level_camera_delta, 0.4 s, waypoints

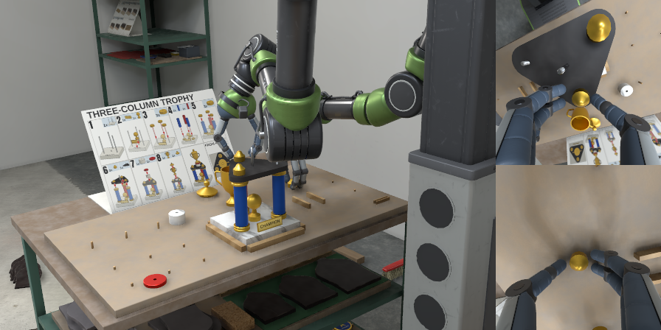R 101 601 1617, 0 100 0, 42 0 -91, 36, tips 0 -27 145, 12 26 147, -12 26 147. L -35 432 1375, 4 100 1, -99 4 -12, 36, tips 0 26 146, 12 -27 147, -12 -26 147. Base. Camera 638, -1 32 95, 100 4 0

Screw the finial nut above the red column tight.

R500501502500500500501t500499501i500500500m500500500 L494506505499485505501t500501500i500500500m500500500 B501500500
